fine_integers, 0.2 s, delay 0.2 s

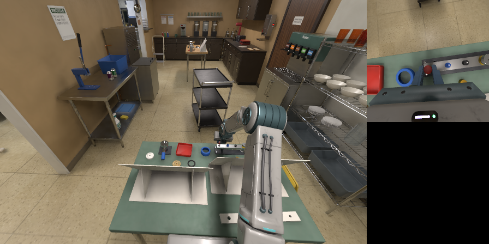R 712 -61 100, 44 -1 -90, -5 -100 -1, 21. Base. Camera 10 155 795, 79 4 -61, 5 -100 0
71217,-6106,9958,-30579,820,-7118,2114,0,0,0

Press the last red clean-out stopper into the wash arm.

71224,-6147,9479,-30589,812,-7103,5,-1,3,-1
